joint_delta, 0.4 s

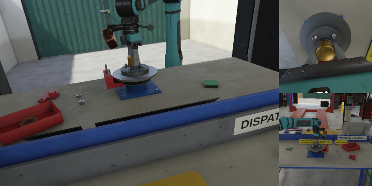R joints 53 -5 104 0 81 43, 389 -438 130, 0 0 -100, 99 -11 0, 50. Camera 1168 -785 371, -82 38 -42, 45 89 -8

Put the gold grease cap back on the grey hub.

R500500497500503500513
